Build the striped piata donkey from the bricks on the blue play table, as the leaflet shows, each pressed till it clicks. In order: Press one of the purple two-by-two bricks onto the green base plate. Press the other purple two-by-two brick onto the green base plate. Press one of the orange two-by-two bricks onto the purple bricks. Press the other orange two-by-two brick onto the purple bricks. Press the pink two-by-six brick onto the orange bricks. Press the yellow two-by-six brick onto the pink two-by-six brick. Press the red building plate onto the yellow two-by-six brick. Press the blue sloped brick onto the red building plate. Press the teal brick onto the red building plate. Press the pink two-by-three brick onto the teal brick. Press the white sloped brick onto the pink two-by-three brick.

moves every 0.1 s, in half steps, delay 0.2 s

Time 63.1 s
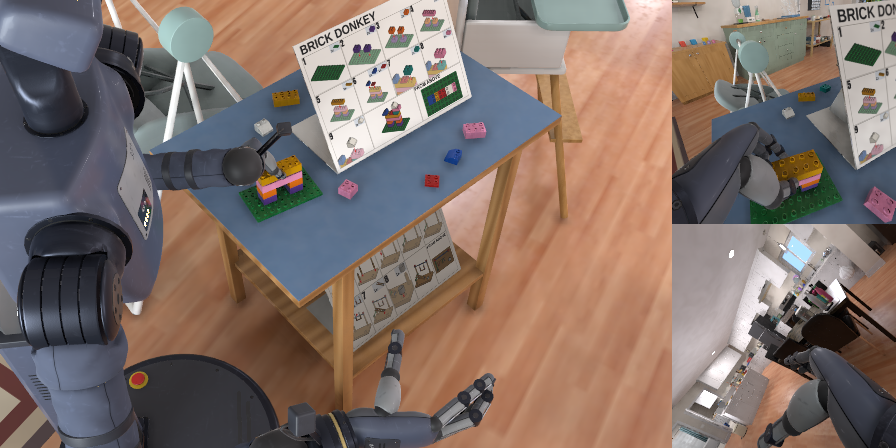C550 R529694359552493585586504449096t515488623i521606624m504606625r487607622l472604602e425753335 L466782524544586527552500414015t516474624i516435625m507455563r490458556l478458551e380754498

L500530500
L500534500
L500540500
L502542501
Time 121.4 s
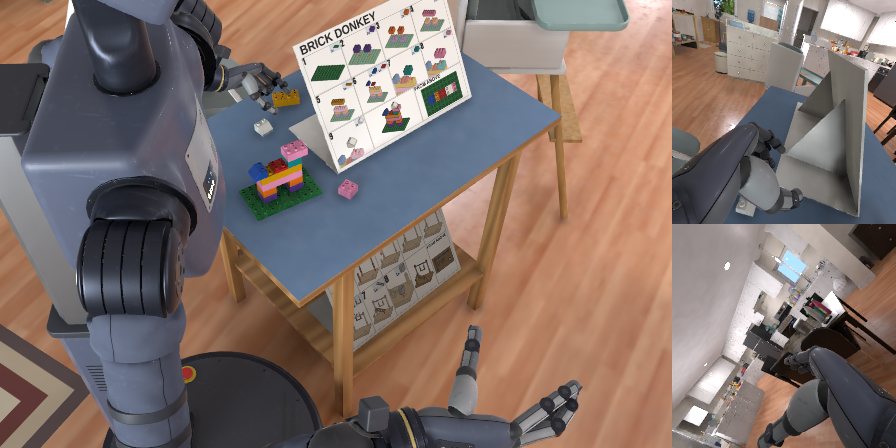C550 R549679350559493581581504442096t515488623i521606624m504606625r487607622l472604602e442737335 L466775572570565471462500408036t515489624i515418626m506457574r490460566l479461559e375705513

L460532535509534512500
L454538530507534511500
L449544526506534509500
L462544512505526505500
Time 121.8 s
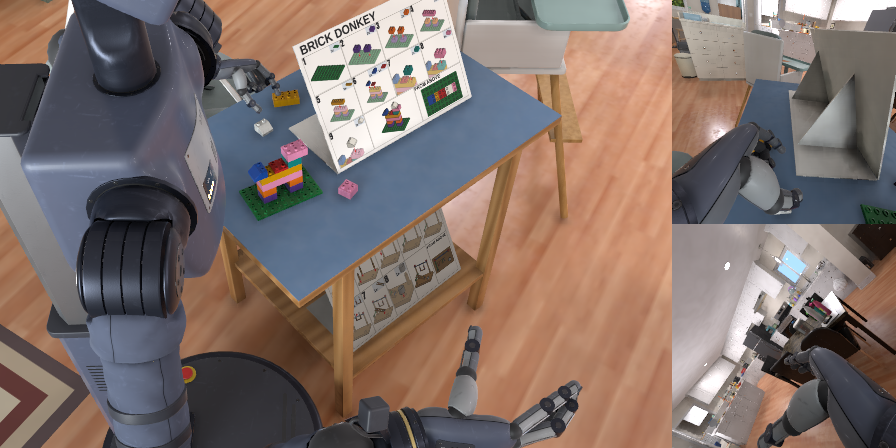C550 R549679350559493581581504442096t515488623i521606624m504606625r487607622l472604602e442737335 L457782580555573459440500420036t515489624i515418626m506457574r490460566l479461559e381706523

L483540498502518501500
L494526493500510502500
L499510496
hold
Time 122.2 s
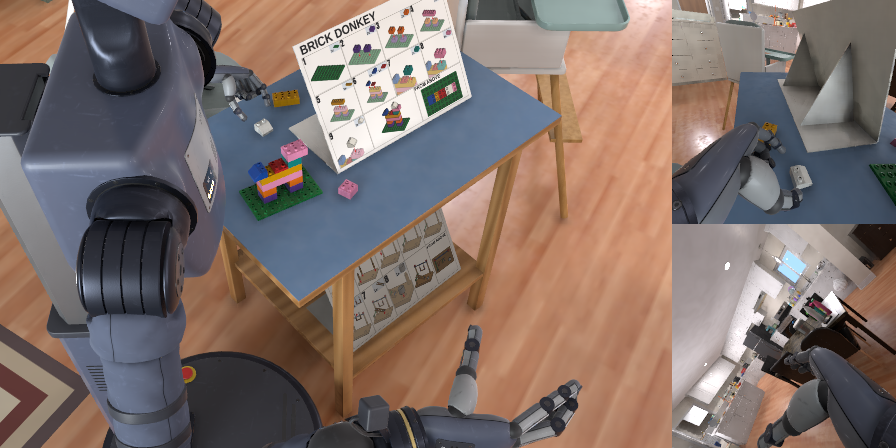C550 R549679350559493581581504442096t515488623i521606624m504606625r487607622l472604602e442737335 L450791582545575452427501432036t515489624i515418626m506457574r490460566l479461559e390710529

hold
L505510495t500498500i500502500
L512520489t500495500i500505500
L515524486
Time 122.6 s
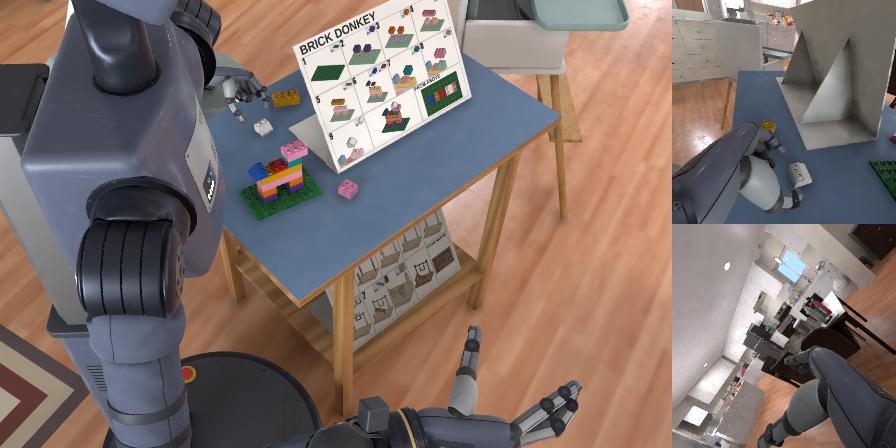C550 R549679350559493581581504442096t515488623i521606624m504606625r487607622l472604602e442737335 L450792581544576452426500433036t515489624i515418626m506457574r490460566l479461559e391711530

L515524486t500496500i500505500
L513520486t500496500i500506500
L508512490t500496500i500506500
L505506495t500496500i500506500
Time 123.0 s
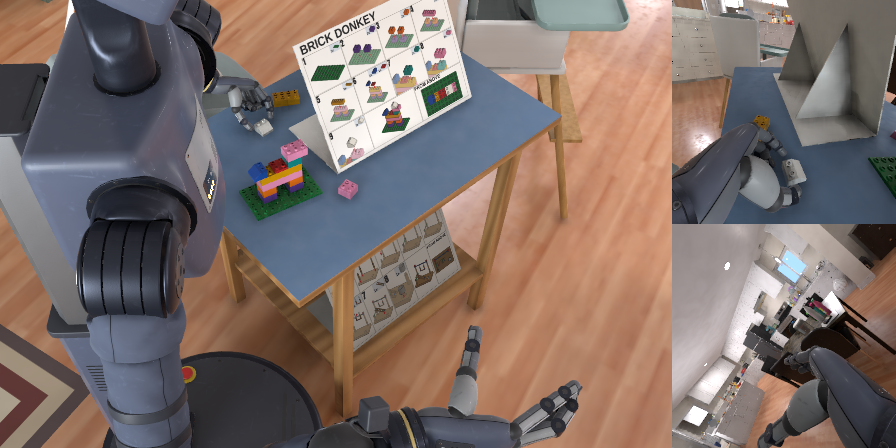C550 R549679350559493581581504442096t515488623i521606624m504606625r487607622l472604602e442737335 L453797578544576452426500433028t515484624i515424626m506457574r490460566l479461559e392714528

Lt500496500i500506500
Lt500496500i500506500
Lt500495500i500506500
Lt500495500i500507500
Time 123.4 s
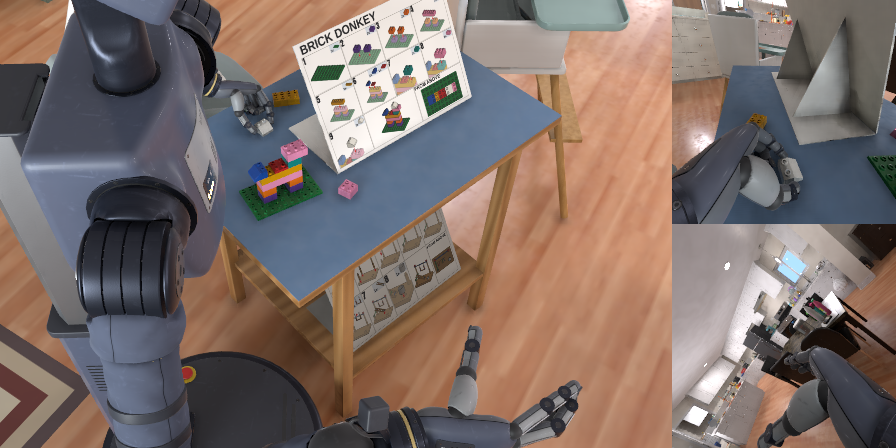C550 R549679350559493581581504442096t515488623i521606624m504606625r487607622l472604602e442737335 L454798577544576452426500433020t515479625i515431626m506457574r490460566l479461559e393715528

Lt500494499i500507498
Lt501481495i503520493m500500497r500500498l500500498
Lt503468489i506531486r500500497
Lt503464486i506533484m500500497l501500497
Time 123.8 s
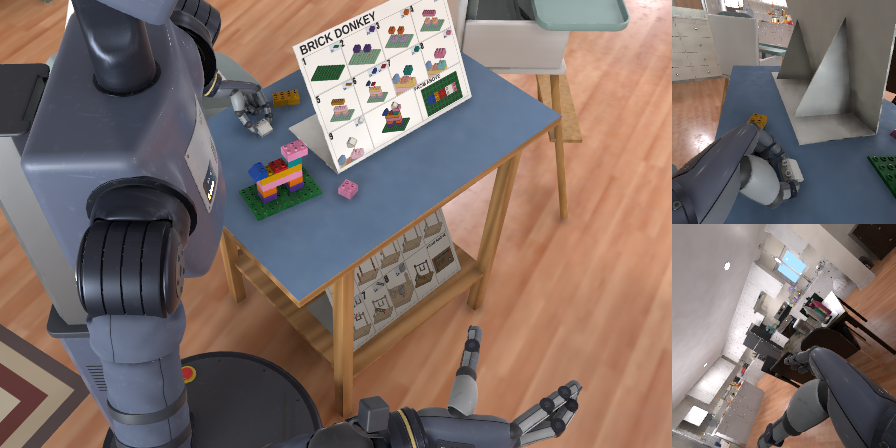C550 R549679350559493581581504442096t515488623i521606624m504606625r487607622l472604602e442737335 L454798577544576452426500433017t515477625i515435626m506457574r490460566l479461559e393715528

Lt504464486i507534484m500500497r500500497e498492509
Lm500500497r500500497l501499498e495480520
Lm500500497l500500498e497472528
Lt503465486m500500497r500500497l500500498e499470529
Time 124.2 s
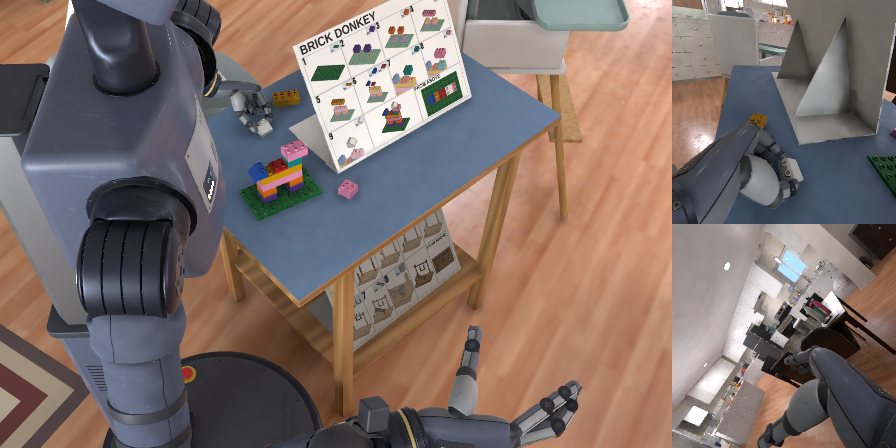C550 R549679350559493581581505442096t515488623i521606624m504606625r487607622l472604602e442737335 L454798577544576452426500432014t515475624i515436625m507456570r491460562l479461556e393714528

Le504472530
Lm500500497r499499497l500499498e506472530
Le507474529
Lm500500497l500499498e509476527
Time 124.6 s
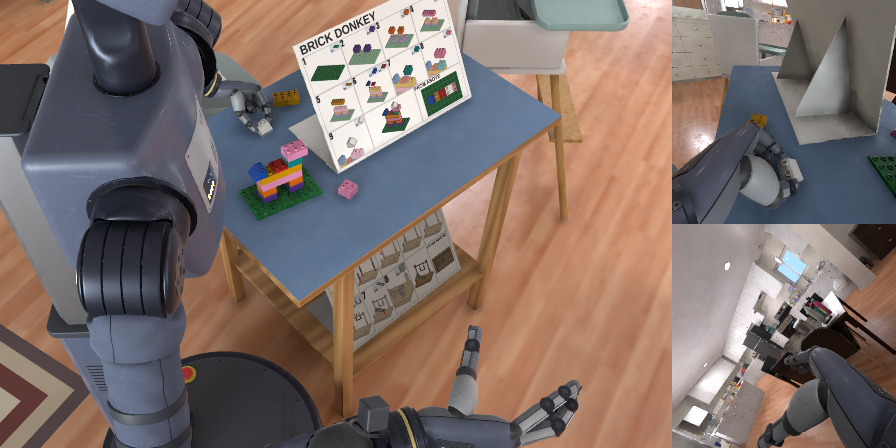C550 R549679350559493581581504442096t515488623i521606624m504606625r487607622l472604602e442737335 L454798577544576452426500433014t515475624i515436625m507456567r491460559l479460554e393708534

Le511476526
Lm500499498r500499499l500499498e513476528
Le515478527
Le517480527
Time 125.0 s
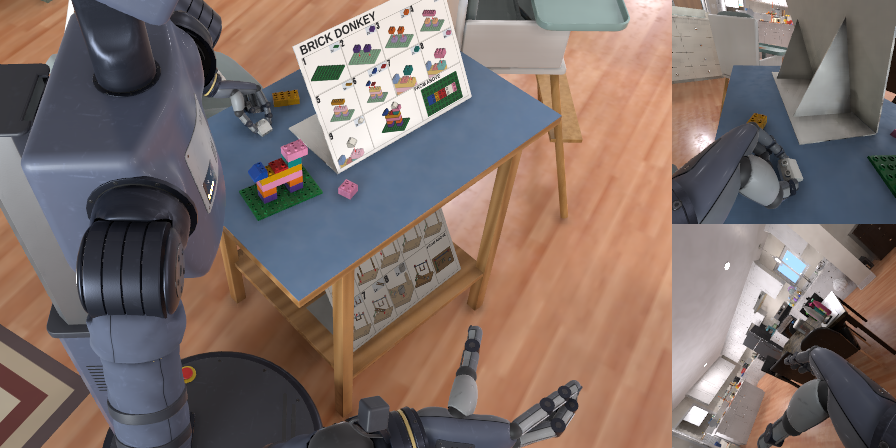C550 R549679350559493581581504442096t515488623i521606624m504606625r487607622l472604602e442737335 L454798577544576452426500432014t515475624i515436625m507456564r490459557l478459552e395703540

Lr500499499e519480526
Le523482525
Le525482525
Le524484523
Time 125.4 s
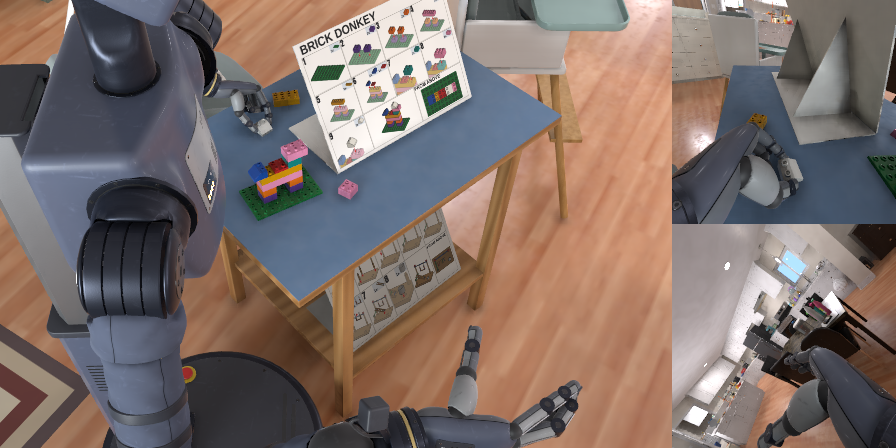C550 R549679350559493581581504442096t515488623i521606624m504606625r487607622l472604602e442738335 L454798577544576452426500433015t515475624i515436625m507455563r490458556l478458551e398698546

L500500500e526486522
Le528486522
Le530488521
Le530490519
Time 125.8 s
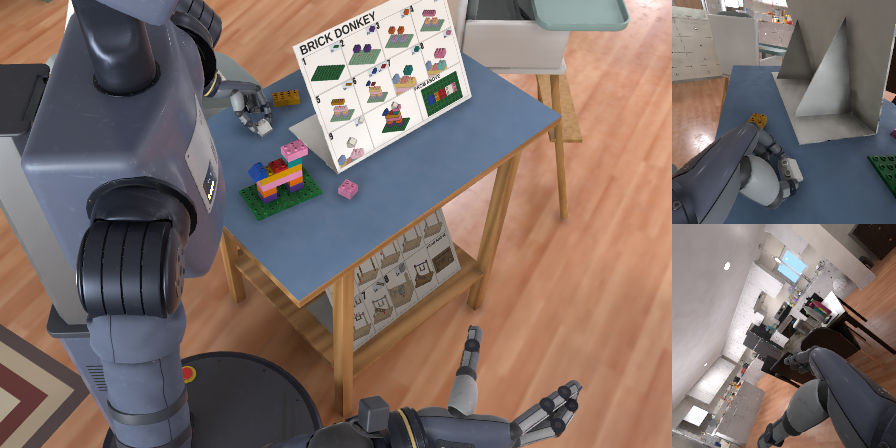C550 R549679350559493581581504442096t515488623i521606624m504606625r487607622l472604602e442737335 L454798577544576452426500432015t515475624i515436625m507455563r490457556l478458551e404695551

Le531492517
Le531494517
Le533494514
Le530496513
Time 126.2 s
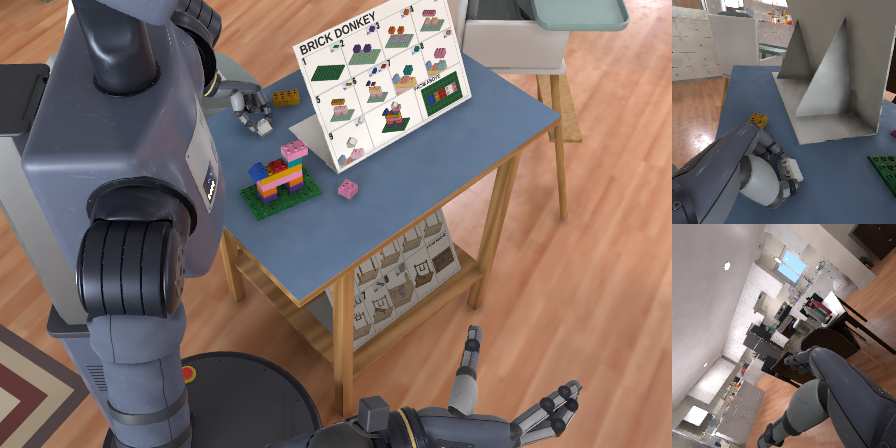C550 R549679350559493581581504442096t515488623i521606624m504606625r487607622l472604602e442737335 L454798577544576452426500432015t515475624i515436625m507455563r490457556l478458551e410693555

L500494500500498500500e528490513
L502478500500496500500e528472520
L504458499500490500500e529448525
L514440492500478500500
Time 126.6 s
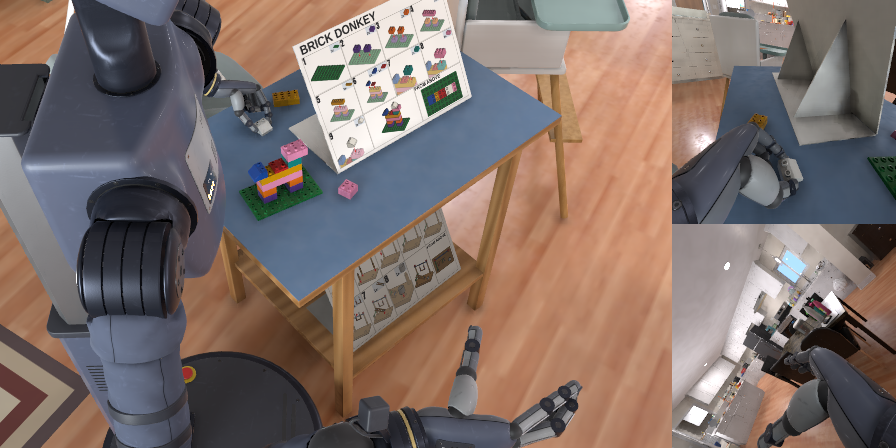C550 R549679350559493581581505442096t515488623i521606624m504606625r487607622l472604602e442738335 L454797577545575452427500432015t515475624i515436625m507455563r490457556l478458551e417691558

L522432482498468500500
L529440468498464500500
L528452458500462500500
L529464451500460498500
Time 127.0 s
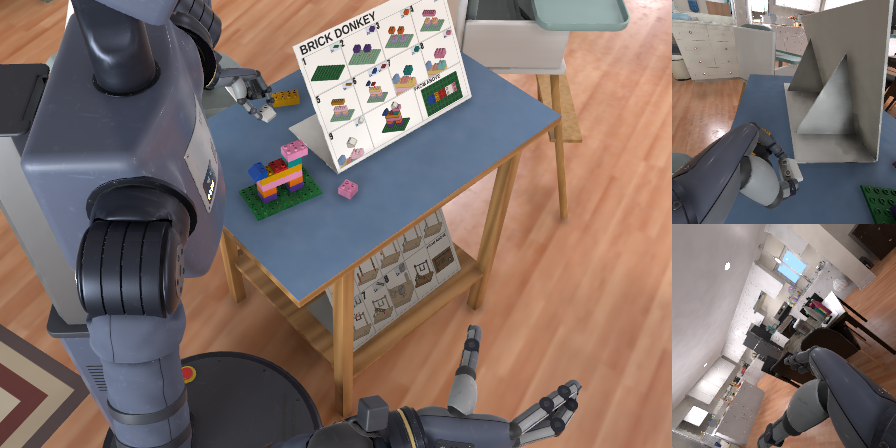C550 R549679350559493581581504442096t515488623i521606624m504606625r487607622l472604602e442738335 L458785575552576461440500420015t515475624i515436625m507455563r490457556l478458551e426676564

L526472450500460498500
L524476448500462498500
L522476449500462500500
L521478447500462500500
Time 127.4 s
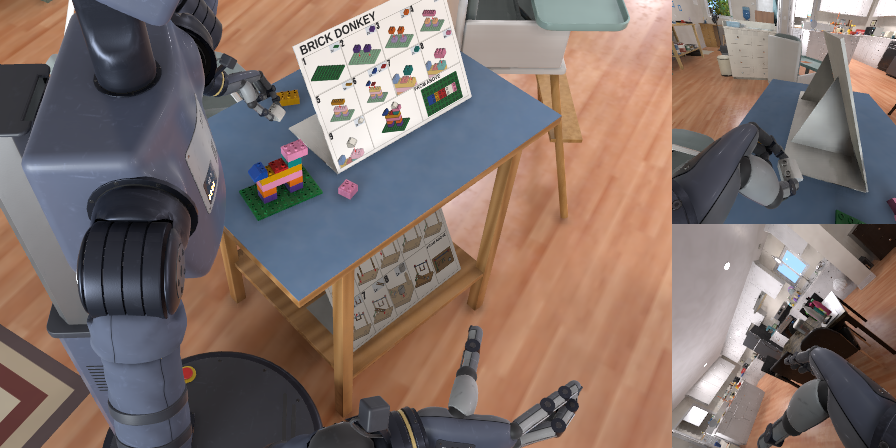C550 R549679350559493581581504442096t515488623i521606624m504606625r487607622l472604602e442738335 L464777565562576478466500406015t515475624i515436625m507455563r490457556l478458551e437668566

L523478446500462500500
L522478449500460500500
L522476449500460498500
L522472449500462498500
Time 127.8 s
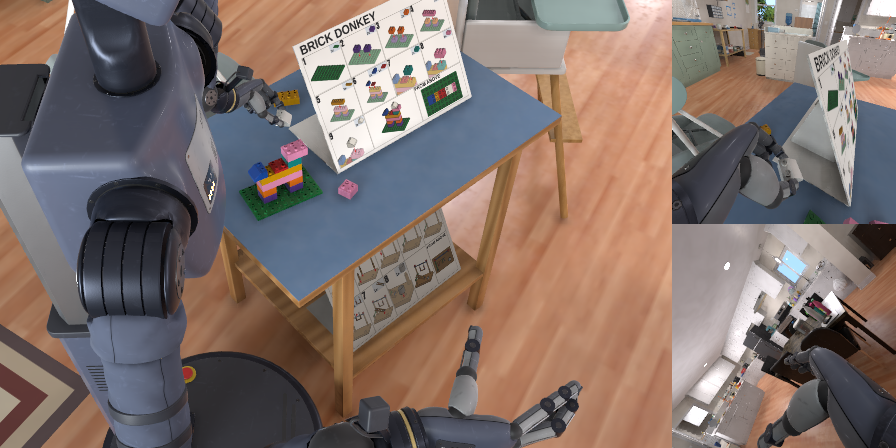C550 R549679350559493581581505442096t515488623i521606624m504606625r487607622l472604602e442738335 L469772555565576497494500400015t515475624i515436625m507455563r490457556l478458551e437669566

L521468447500462500500
L521466445500462500500
L516470440500462498500
L505482433500464498500e422622438
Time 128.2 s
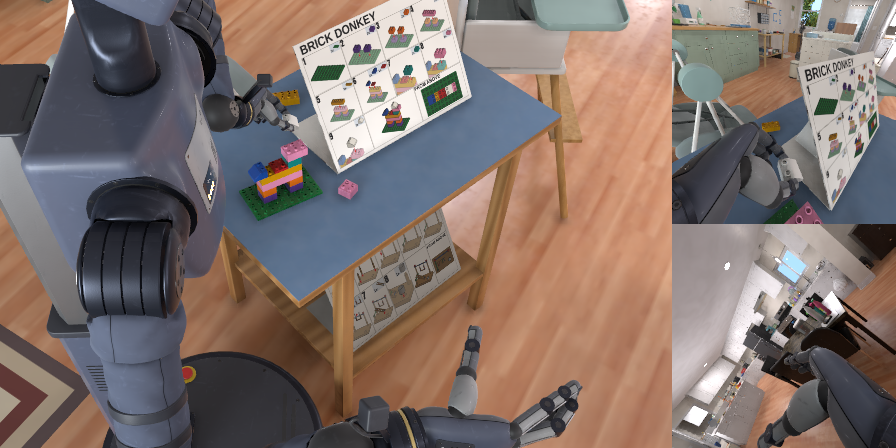C550 R549679350559493581581504442096t515488623i521606624m504606625r487607622l472604602e442738335 L473766544563576516524500403015t515475624i515436625m507455563r490457556l478458551e429676564

L497498431500466498500e420636415
L492512446500474498500e437610415
L493520467502486500500e458570434
L496516485502494500500e479532466
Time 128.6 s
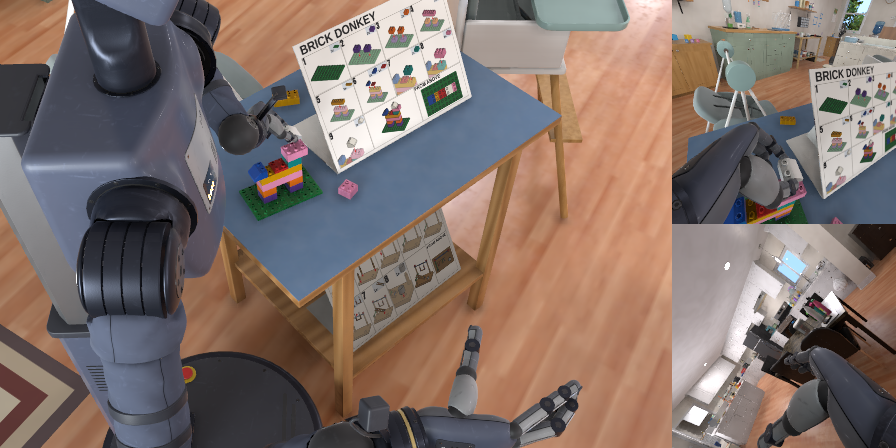C550 R549679350559493581581504442096t515488623i521606624m504606625r487607622l472604602e442738335 L473763531557576531548500412015t515475624i515436625m507455563r490457556l478458551e413700552

Le493510489
hold
hold
L500500502498504500500e496494499
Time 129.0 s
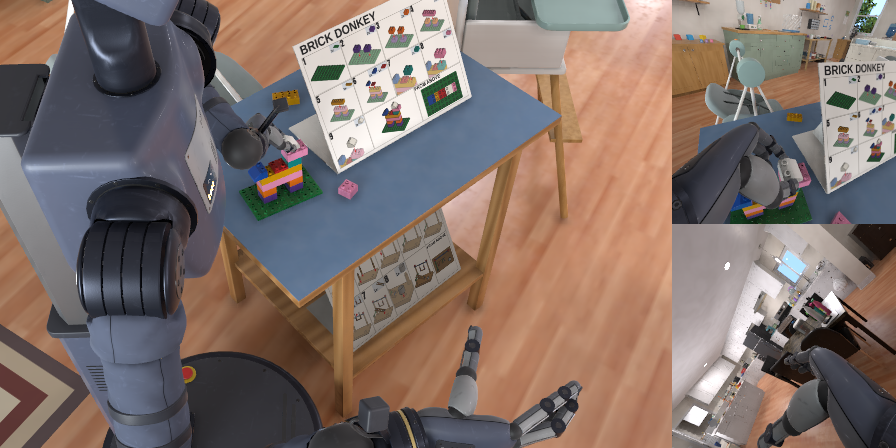C550 R549679350559493581581505442096t515488623i521606624m504606625r487607622l472604602e442737335 L472766528556576535552500415015t515475624i515436625m507455563r490457556l478458551e407710544

L502502501498506500500e489494499
L500502502498506500500e487494497
L500502502e486496495
L500504502500502500500e487500491
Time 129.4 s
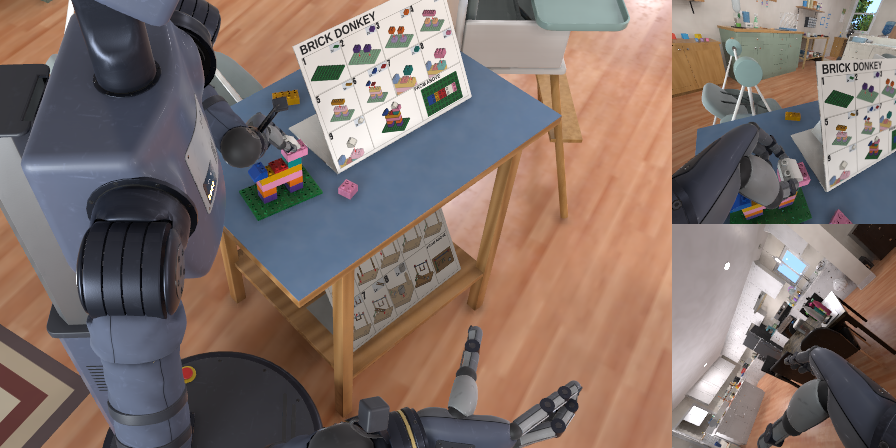C550 R549679350559493581581505442096t515488623i521606624m504606625r487607622l472604602e442738335 L473766528556576532550500413015t515475624i515436625m507455563r490457556l478458551e406709544

L500506500e487504489
L500508500e484506488
L500508500e484506486
L500512500e486508485
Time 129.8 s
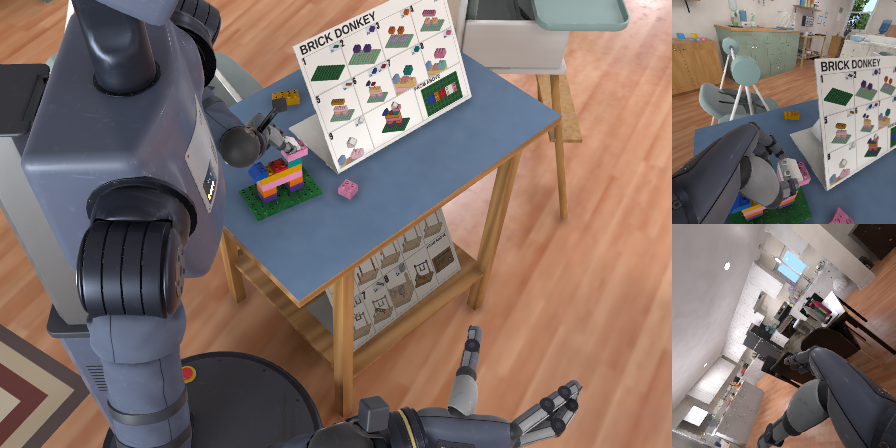C550 R549679350559493581581504442096t515488623i521606624m504606625r487607622l472604602e442737335 L473767528557576531549500413015t515475624i515436625m507455563r490457556l478458551e403709542

L500516500e485510483
L500520500e485510481
L500522502e485510481
L500522500e487510481
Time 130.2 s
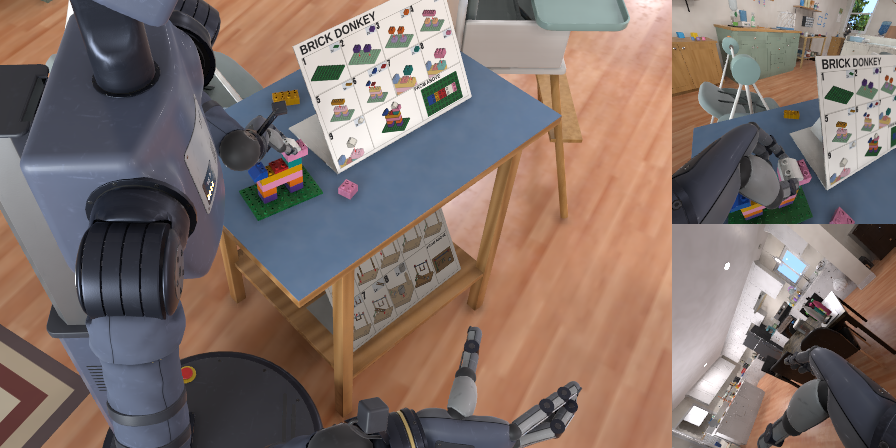C550 R549679349559493581581505442096t515488623i521606624m504606625r487607622l472604602e442738335 L473768528557576532549500413015t516475624i515436625m507455563r490457556l478458551e400711539

L500520500e487510483
L500510502e486506485
L500500502e486502487
L500498502e492500492
